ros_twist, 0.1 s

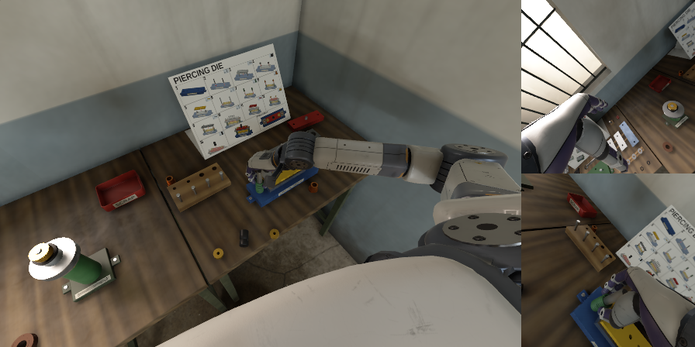R 489 -194 925, 0 2 -100, 86 51 1, 20, tips 15 29 124, 24 65 125, 6 63 125, -10 43 56, -22 42 51. L 357 515 1380, 0 0 -100, -100 0 0, 96, tips 15 12 123, 21 -106 124, 4 -106 125, -13 -107 122, -28 -104 102. Base. Head -24 53. Camera 117 -30 1513, 55 -24 -80, -41 -91 0

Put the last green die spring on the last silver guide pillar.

right_twist: {linear: {x: 0.000, y: 0.000, z: 0.000}, angular: {x: 0.00, y: 0.00, z: 0.00}}
right_gripper: {position: 0.026}
right_thumb: {thumb_x: 0.001, thumb_y: -0.027, thumb_z: 0.002}
right_index: {index_x: -0.001, index_y: 0.022, index_z: 0.000}
right_middle: {middle_x: 0.000, middle_y: 0.021, middle_z: -0.001}
right_ring: {ring_x: 0.000, ring_y: 0.000, ring_z: 0.000}
right_little: {little_x: 0.000, little_y: 0.000, little_z: 0.000}
left_twist: {linear: {x: 0.000, y: 0.000, z: 0.000}, angular: {x: 0.00, y: 0.00, z: 0.00}}
left_gripper: {position: 0.096}
left_thumb: {thumb_x: 0.000, thumb_y: 0.000, thumb_z: 0.000}
left_index: {index_x: 0.000, index_y: 0.000, index_z: 0.000}
left_middle: {middle_x: 0.000, middle_y: 0.000, middle_z: 0.000}
left_ring: {ring_x: 0.000, ring_y: 0.000, ring_z: 0.000}
left_little: {little_x: 0.000, little_y: 0.000, little_z: 0.000}
cmd_vel: {linear: {x: 0.000, y: 0.000}, angular: {z: 0.00}}
head: {pan: 0.00, tilt: 0.00}
